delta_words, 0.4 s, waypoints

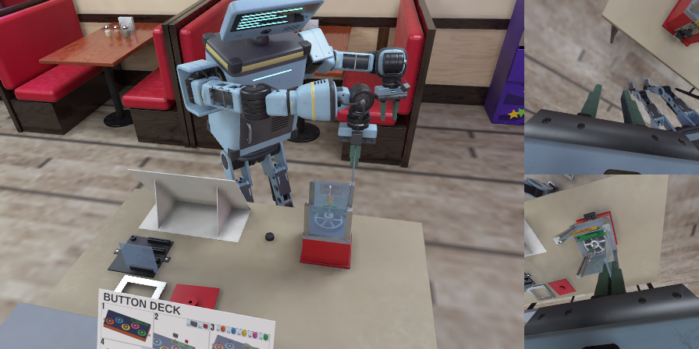R 258 698 1022, -2 99 -13, 98 -1 -22, 2. L 460 729 1368, 2 99 -17, -99 0 -11, 36. Base. Camera 1074, -3 58 81, 100 5 0

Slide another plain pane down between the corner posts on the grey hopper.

R right 2 down 15 away 3 tipnear 7 tipleft 1 close 2 L down 1 B500500500
